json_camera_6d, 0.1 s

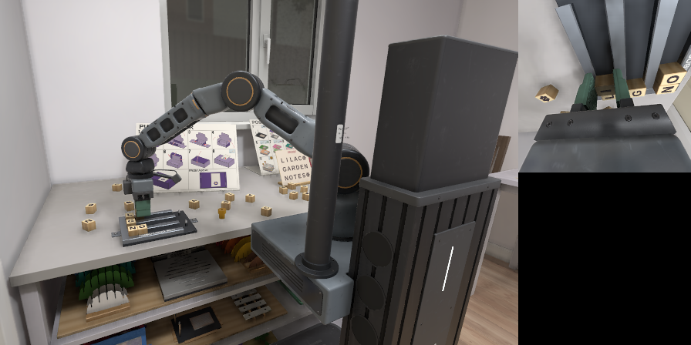R -347 112 848, -5 97 25, 47 24 -85, 28. Base. Camera 1119, 3 -97 -26
{"arm": {"position": [-0.347, 0.112, 0.848], "rotation": [0.883, -0.073, 0.464, 0.467, 0.240, -0.851], "gripper": 0.028}, "base": [0.000, 0.000, 0.000]}

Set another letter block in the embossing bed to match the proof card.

{"arm": {"position": [-0.348, 0.120, 0.849], "rotation": [0.883, -0.077, 0.463, 0.467, 0.238, -0.851], "gripper": 0.023}, "base": [0.000, 0.000, 0.000]}
